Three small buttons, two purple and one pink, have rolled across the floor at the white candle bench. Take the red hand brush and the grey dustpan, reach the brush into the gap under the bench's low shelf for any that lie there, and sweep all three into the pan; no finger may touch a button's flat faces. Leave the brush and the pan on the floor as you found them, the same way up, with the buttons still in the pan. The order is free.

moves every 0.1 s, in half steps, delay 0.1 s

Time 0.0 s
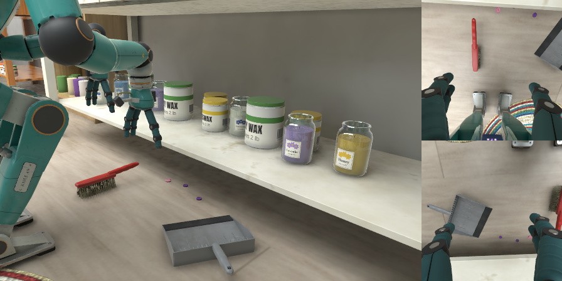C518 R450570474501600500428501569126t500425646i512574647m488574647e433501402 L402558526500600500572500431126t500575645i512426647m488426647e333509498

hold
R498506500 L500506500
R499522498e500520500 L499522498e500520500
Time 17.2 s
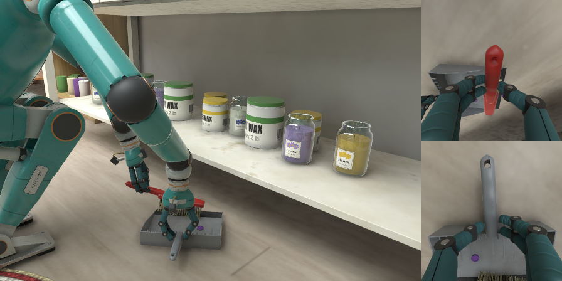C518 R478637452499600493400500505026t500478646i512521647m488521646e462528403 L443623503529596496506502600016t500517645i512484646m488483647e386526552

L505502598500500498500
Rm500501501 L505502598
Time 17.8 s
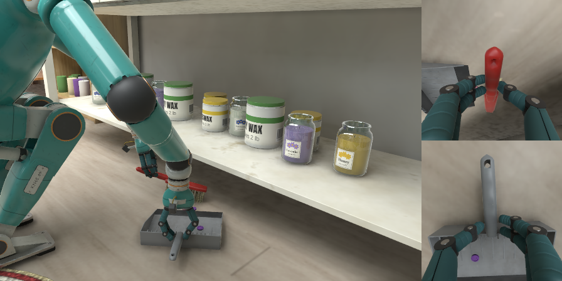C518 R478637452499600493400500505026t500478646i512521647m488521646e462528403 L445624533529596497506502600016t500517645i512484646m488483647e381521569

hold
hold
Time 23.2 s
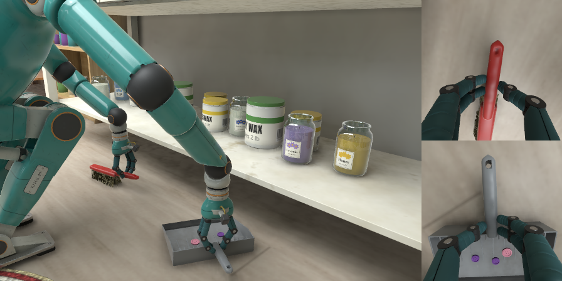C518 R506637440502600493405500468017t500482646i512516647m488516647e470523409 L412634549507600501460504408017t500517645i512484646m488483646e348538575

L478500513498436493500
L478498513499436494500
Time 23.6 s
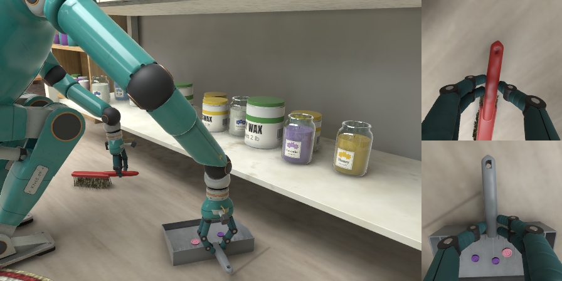C518 R506637440502600493405500468017t500482646i512516647m488516647e470523409 L406633553510599504513503401017t500517645i512484646m488483646e336542573

L476496513501436496500e466512488
L480494514501436494500e467514482
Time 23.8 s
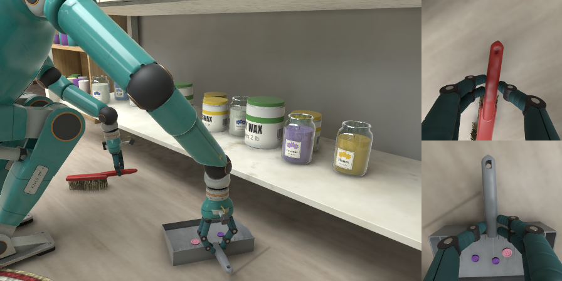C518 R506637440502600493405500468017t500482646i512516647m488516647e470523409 L404633554510599506530502405017t500517645i512484646m488483646e334543573

L480496514503436495500e467518475
L487496513503442495500e467528459
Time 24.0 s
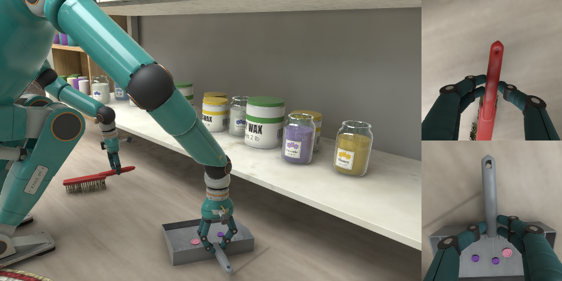C518 R506637440502600493405500468017t500482646i512516647m488516647e470523409 L402633555510599508552502415017t500517645i512484646m488483646e331544571

L503498521509464490500e474528455
L520500529513486487500e487520462
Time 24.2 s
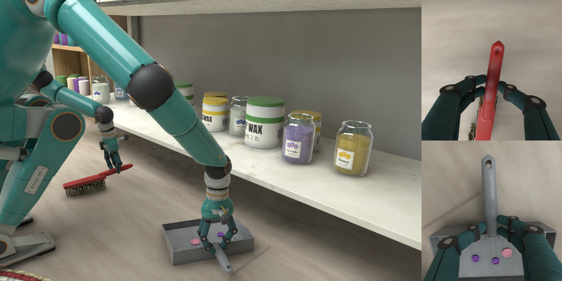C518 R506637440502600493405500468017t500482646i512516647m488516647e470523409 L401632557509599512569502428017t500517645i512485646m488482646e327547567

L533500535516496485500e497516468
L531500534514500485500e500514473
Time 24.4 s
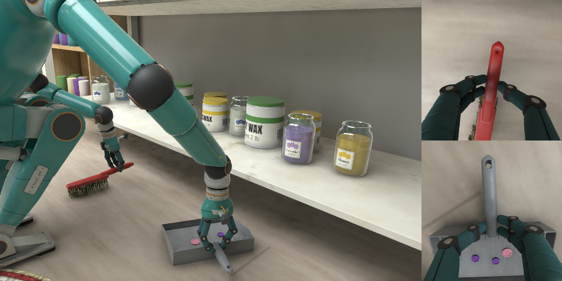C518 R506637440502600493405500468017t500482646i512516647m488516647e470523409 L403632560513598517573502432017t500517645i512484646m488483646e326549563

L520500519509500490500e500508484
Le499504494
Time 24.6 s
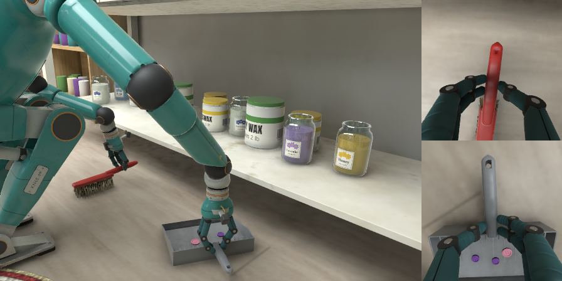C518 R506637440502600493405500468017t500482646i512516647m488516647e470523409 L406632564518596521574502433017t500517645i512484646m488483646e326550560

L502498500502500499500
hold
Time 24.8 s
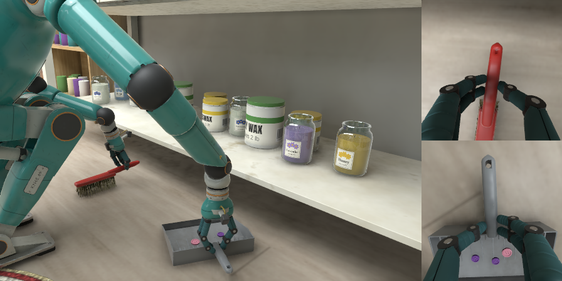C518 R506637440502600493405500468017t500482646i512516647m488516647e470523409 L407632565519596523574501433017t500517645i512484646m488483646e326551560

Rt500510496i500491497m500492497 L500500500
R500502500t500503499i500497499m500497499 L500506500
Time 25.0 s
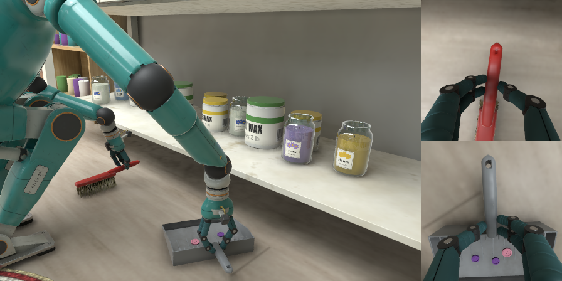C518 R506637440502600493405500468017t500482646i512516647m488516647e470523409 L407632565519595523574502433017t500517645i512484646m488483646e326551560

Rt500499500i500501500m500501500 L500512500
Rt500498500i500502500m500502500 L498510500
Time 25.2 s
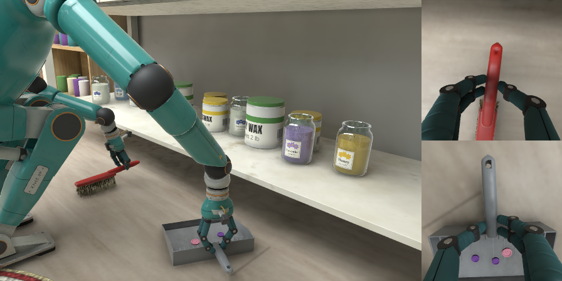C518 R506637440502600493405500468018t500482646i512517647m488516647e470523409 L407632565519595523574502433017t500517645i512484646m488483646e326551560

Rt500497500i500503500m500503500 L500506500
Rt500496500i500504500m500504500 Lm500513496
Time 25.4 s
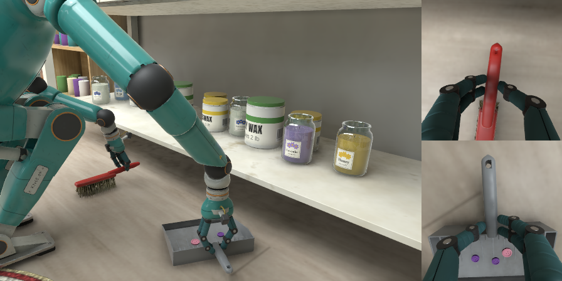C518 R506637440502600493405500468020t500481646i512518647m488518647e470523409 L407633565519595523574502433017t500517645i512484646m488483646e326551559

R500496500t500489500i500511500m500513500 L500502500t500486494i500509497m500510497
R500472502t500483500i500517500m500522500 Lt500495498i500503499m500504499
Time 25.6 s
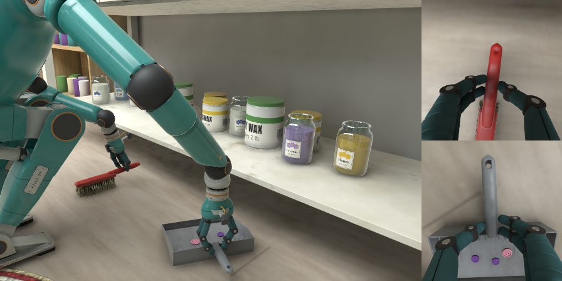C518 R506637440502600493405500468024t500479646i512520647m488519647e470523409 L407634565519595523574502433017t500517645i512484646m488483646e326551559

R499442504m500522499 Lt500501500i500499500m500499500
R499414504m500510499 Lt500502500i500498500m500498500
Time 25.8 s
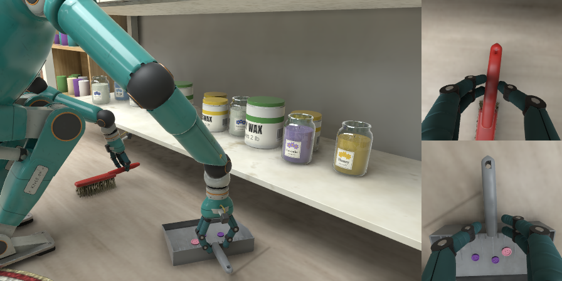C518 R506635440502600493405500468041t500470646i512528647m488529647e471521408 L407634565519595523574502433018t500518645i512484647m488483646e326551559

R499398506m500501500 L500502500500500500500t500503500i500497500m500497500
R498390508 Lt500504500i500496500m500496500
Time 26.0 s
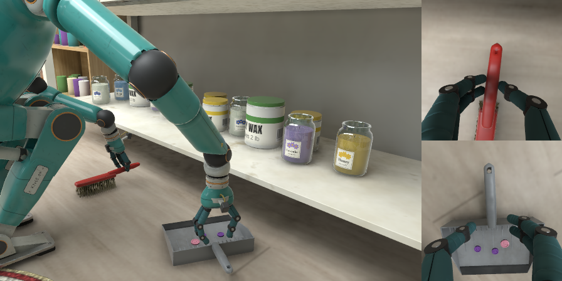C518 R506626441503600493405500468058t500463646i512535647m488540646e473514404 L407634565519595523574502433021t500519646i512483647m488481646e326551559

R496398507 L499496498t500512500i500488500m500488500
R497438503 L494472492t500517500i500482500m500483500
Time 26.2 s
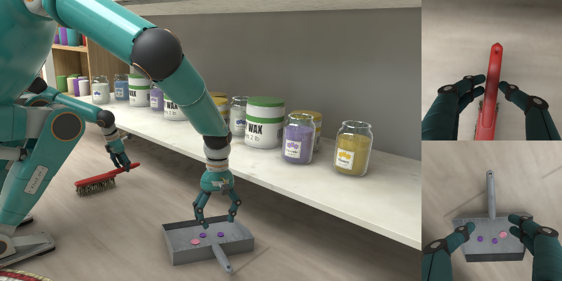C518 R506614442503600493405501468058t500462646i512536647m488538647e476504400 L407634565519595523574502433024t500521646i512481647m488480646e326551559

R500478500m500499500 L489444487i500485500m500486500
L484420480
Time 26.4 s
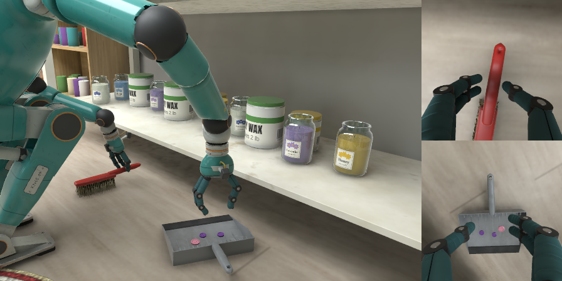C518 R506606442503600493405501468058t500462646i512536647m488538647e478497399 L406632564519595523574502433041t500530646i512472647m488471646e325551559

R502500500 L481404475e463500491
L479396474e469500492
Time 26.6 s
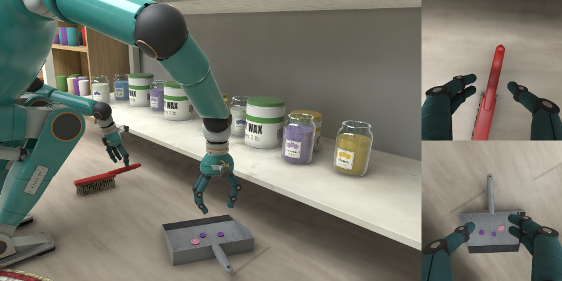C518 R505606442502600493405500468058t500462646i512536647m488537647e478496399 L405623562519595523574502433056t500537646i512465647m488464646e321551560

L481402475e481498502
L489438487
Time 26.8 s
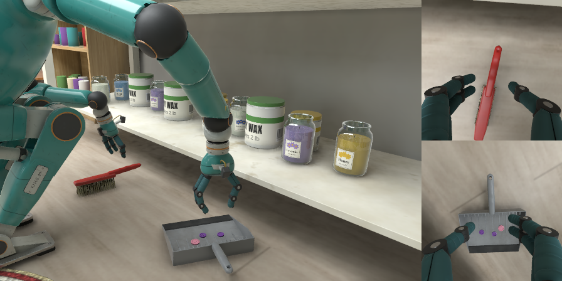C518 R506606442502600493405500468058t500462646i512536647m488537647e478496399 L403612559519595523574501433057t500538646i512464647m488463646e317551559

L495478495
hold
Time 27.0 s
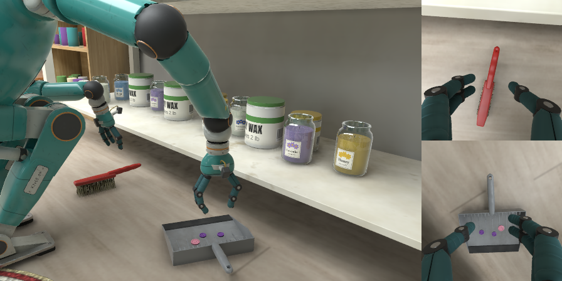C518 R506606442502600493405500468058t500462646i512536647m488537647e478496399 L401605558520595524574501433058t500538646i512464647m488463646e316550559

hold
hold
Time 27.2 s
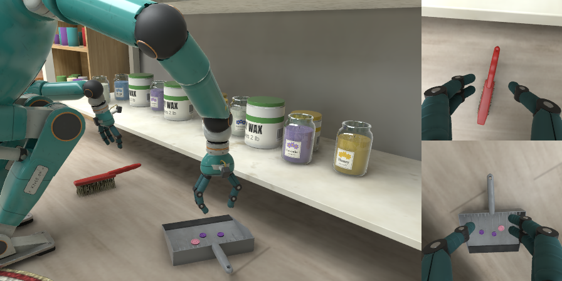C518 R506606442502600493405500468058t500462646i512536647m488537647e478496399 L401604557519595523574502433058t500538646i512464647m488463646e316550559

hold
hold
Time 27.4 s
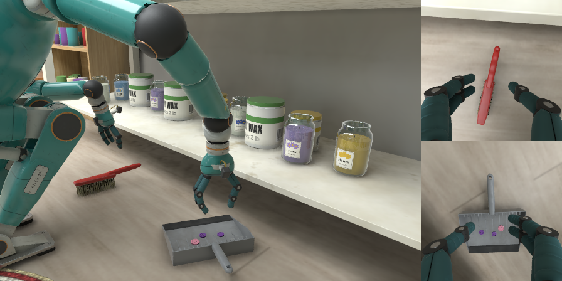C518 R506606442502600493405500468058t500462646i512536647m488537647e478496399 L401604557519595523574502433058t500538646i512464647m488463646e316550559

hold
hold
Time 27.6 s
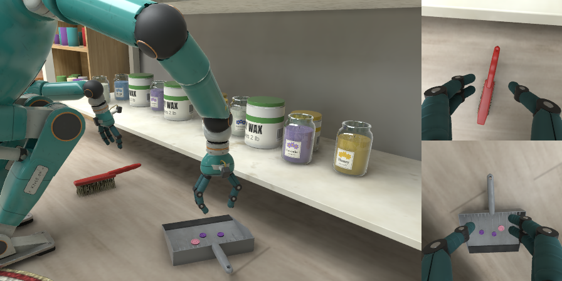C518 R506606442502600493405500468058t500462646i512536647m488537647e478496399 L401604557519595523574502433058t500538646i512464647m488463646e316550559

hold
hold
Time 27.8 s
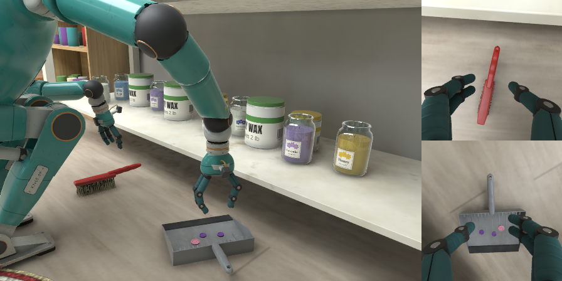C518 R506606442502600493405500468058t500462646i512536647m488537647e478496399 L401604557519595523574502433058t500538646i512464647m488463646e316550559

done
